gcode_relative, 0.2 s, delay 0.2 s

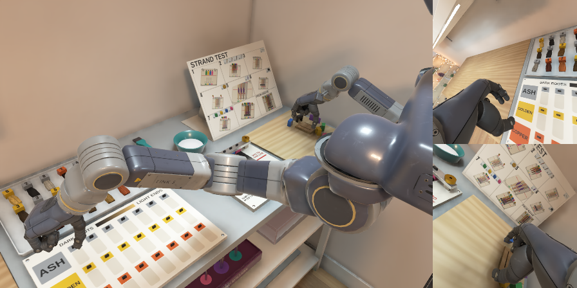R 493 -375 75, 0 -9 -100, 100 1 -1, 44, tips 15 6 124, 15 87 125, 6 44 74, -10 41 66, -21 39 59. L 457 525 165, 0 -1 -100, -71 -70 1, 36, tips 16 -21 124, 24 -72 126, 6 -72 125, -10 -40 66, -22 -39 60. Base. Camera -43 627 692, 58 -59 -56, -70 -72 3

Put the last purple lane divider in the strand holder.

T1 G91 G1 X6.5 Y-44.0 Z-2.6 A-0.6 B0.0 C-0.1 S44.0
T2 G91 G1 X0.0 Y0.0 Z0.0 A0.0 B0.0 C0.0 S36.0
